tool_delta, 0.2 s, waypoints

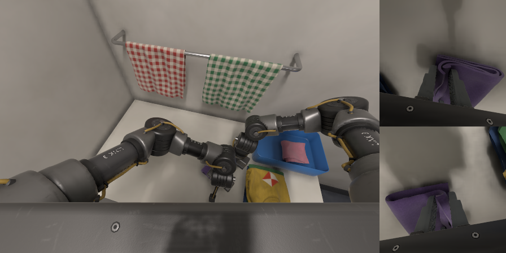R 204 723 236, -15 97 -17, 76 0 -65, 22. L 145 723 168, 14 97 17, -76 0 65, 22. Base. Head 0 56. Camera 758, 0 83 56, 100 0 0

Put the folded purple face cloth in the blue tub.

R501504500 L500500500500500500500 B500500500
